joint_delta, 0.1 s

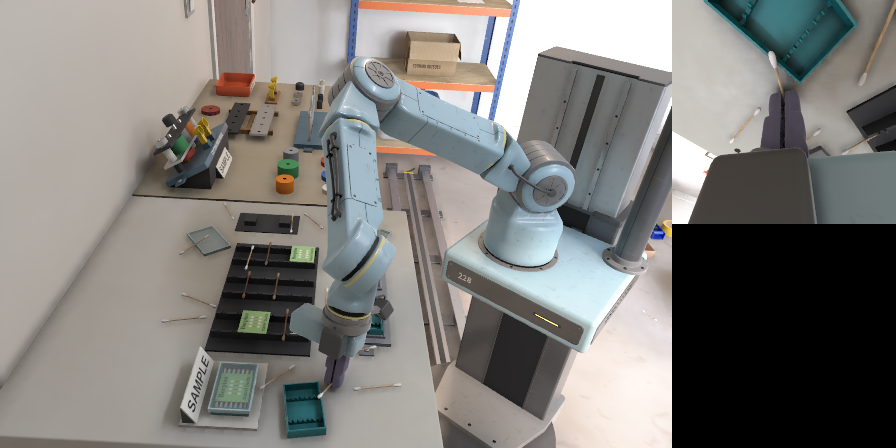R joints -137 -63 -112 100 -91 65 21, 631 -17 19, 23 5 -97, 22 -98 0, 1. Torso joints 536. Camera 1060 328 639, -64 -54 -54, -67 74 5

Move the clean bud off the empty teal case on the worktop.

R499501501497505505489499
